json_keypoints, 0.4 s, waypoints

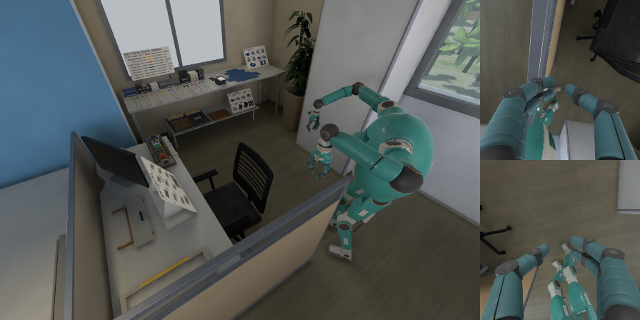R 461 -352 870, 1 -4 -100, -65 -76 3, 31, tips 0 -25 146, 12 24 146, -12 23 146. L 331 445 1119, 1 1 -100, 93 -37 0, 15, tips 0 17 145, 12 -15 146, -12 -16 147. Base. Camera 341 1212 1815, 35 -66 -66, -90 -44 -3
{"right": {"points": [459.6, -346.6, 989.8, 477.2, -332.5, 869.2, 444.3, -371.1, 870.6], "thumb": [0.0, -24.5, 145.7], "index": [11.5, 23.6, 146.3], "middle": [-11.5, 23.0, 146.3]}, "left": {"points": [330.7, 444.1, 1239.3, 347.8, 438.2, 1119.3, 315.0, 451.3, 1119.2], "thumb": [0.0, 16.8, 145.2], "index": [11.5, -15.1, 146.3], "middle": [-11.5, -16.0, 146.8]}, "base": [0.0, 0.0, 0.000]}

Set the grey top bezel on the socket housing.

{"right": {"points": [460.3, -347.3, 989.1, 477.8, -333.1, 868.5, 444.9, -371.7, 869.9], "thumb": [0.0, -24.6, 145.6], "index": [11.5, 23.7, 146.2], "middle": [-11.5, 23.2, 146.3]}, "left": {"points": [331.6, 443.2, 1239.1, 348.7, 437.4, 1119.2, 315.8, 450.5, 1119.1], "thumb": [0.0, 16.9, 146.0], "index": [11.5, -15.2, 146.2], "middle": [-11.5, -16.6, 147.1]}, "base": [-106.0, 68.4, 0.000]}
